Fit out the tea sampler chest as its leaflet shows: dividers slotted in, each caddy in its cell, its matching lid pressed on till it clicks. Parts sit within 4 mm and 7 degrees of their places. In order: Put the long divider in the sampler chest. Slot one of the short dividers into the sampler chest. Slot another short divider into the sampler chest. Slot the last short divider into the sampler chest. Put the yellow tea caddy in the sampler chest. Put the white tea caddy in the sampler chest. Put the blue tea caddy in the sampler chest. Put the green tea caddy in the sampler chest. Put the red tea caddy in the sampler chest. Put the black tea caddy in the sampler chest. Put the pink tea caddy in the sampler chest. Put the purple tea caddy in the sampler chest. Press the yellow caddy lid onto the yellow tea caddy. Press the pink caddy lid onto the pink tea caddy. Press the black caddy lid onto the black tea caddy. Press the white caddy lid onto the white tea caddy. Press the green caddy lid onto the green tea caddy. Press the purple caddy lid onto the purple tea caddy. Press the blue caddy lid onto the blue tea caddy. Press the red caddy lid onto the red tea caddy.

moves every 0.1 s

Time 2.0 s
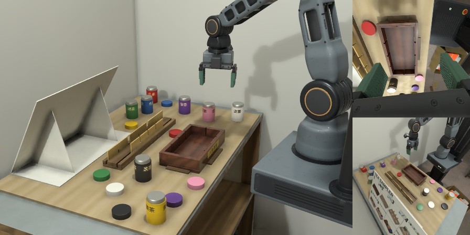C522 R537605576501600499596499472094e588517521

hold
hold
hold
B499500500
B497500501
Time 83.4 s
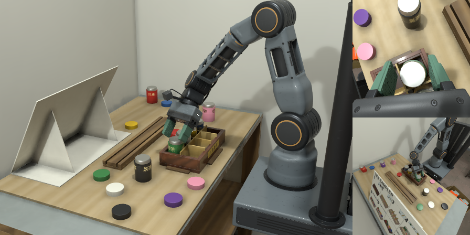C522 R499637540458576450423500564057e569542526

R476458501484500514500
R470465503482500516500
R473476502484500514500
R482488501490500508500
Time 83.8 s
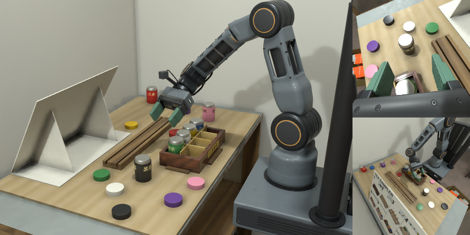C522 R489623541446554436423500564070e566544529

hold
hold
hold
hold
hold
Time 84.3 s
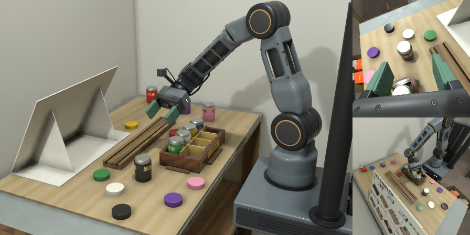C522 R487622541444550434423500564070e565544530

B497500505
B490500519
B481499537
R501499498 B475499546
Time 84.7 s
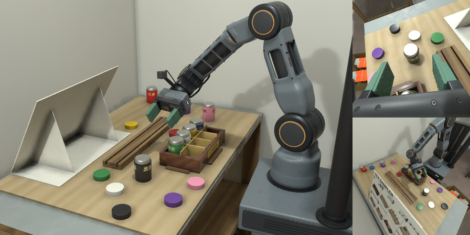C522 R488622532449550430419500559070e567544527

B476499541
B482500526
B491500510
R499500502 B491500501
